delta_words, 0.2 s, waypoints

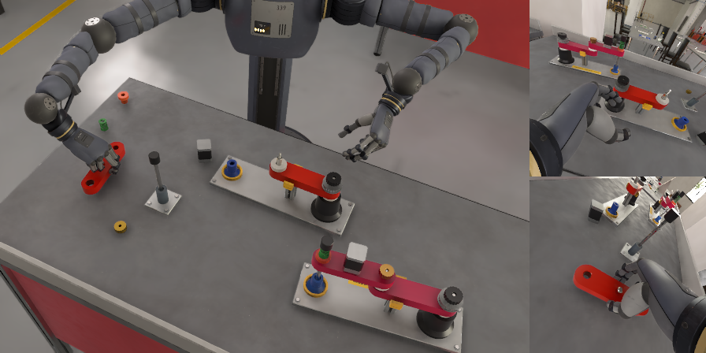R -379 1033 888, 3 100 8, 94 0 -33, 39, tips 15 20 124, 24 73 125, 7 74 125, -10 41 58, -21 40 53. L 257 934 901, -77 64 -7, -9 0 100, 56, tips 15 -11 124, 24 -82 126, 6 -82 125, -10 -40 66, -22 -40 59. Base. Camera 1077, 4 77 64, 100 -5 0

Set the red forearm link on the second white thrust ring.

R right 13 up 45 cw 8 close 15t504540484i498479494m499478492r500501499l500501499 L right 1 away 1 tipaway 0 close 1t500500500i500501500m500500500r500500499l500500500
